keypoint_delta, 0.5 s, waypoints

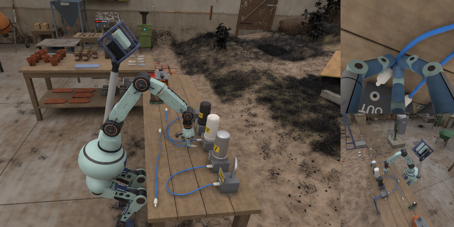R 160 966 1255, 8 100 1, -1 -1 100, 2, tips 0 -13 147, 6 6 146, -4 5 147. Base. Camera 1015, 2 50 87, 100 -4 0

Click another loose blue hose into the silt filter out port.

R513503499505499485494499516t500522488i477485482m524484479 B500500500
